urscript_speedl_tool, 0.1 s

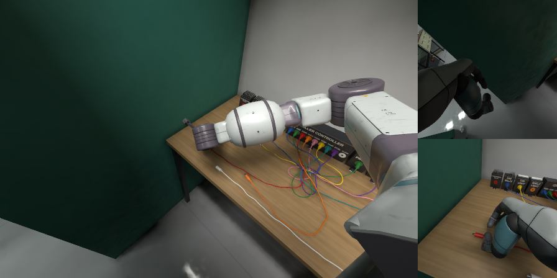R -12 608 557, -31 90 29, 70 1 72, 6, tips 24 40 133, 27 78 135, 9 54 92. L -568 214 112, 21 98 -5, 61 -17 -77, 6, tips 24 -40 133, 26 -77 135, 9 -54 93. Base. Head -27 47. Camera 654, 0 73 68, 100 0 0

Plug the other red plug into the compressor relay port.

speedl(in_tool([-0.013, 0.001, 0.039, 0.00, 0.00, 0.00]), a=5) # right
rq_move(243) # right
set_thumb([0.000, 0.000, 0.000]) # right
set_index([0.000, 0.000, 0.000]) # right
set_middle([0.000, 0.000, 0.000]) # right
speedl(in_tool([0.000, 0.000, 0.000, 0.00, 0.00, 0.00]), a=5) # left
rq_move(243) # left
set_thumb([0.000, 0.000, 0.000]) # left
set_index([0.000, 0.000, 0.000]) # left
set_middle([0.000, 0.000, 0.000]) # left
set_base([0.000, 0.000, 0.00])
set_head([0.00, 0.00])
